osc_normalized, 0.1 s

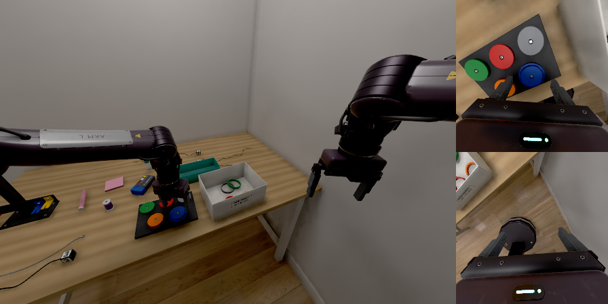R 459 -238 234, 0 0 -100, 0 -100 0, 110. L 505 244 68, 0 0 -100, -7 -100 0, 80. Base. Camera 145 10 534, 85 9 -52, 11 -99 0

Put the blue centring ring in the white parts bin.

[0.000, 0.000, 0.000, 0.000, 0.000, 0.000, -1.00, -0.001, 0.005, -0.024, 0.000, 0.000, 0.000, -0.45, 0.000, 0.000, 0.000]
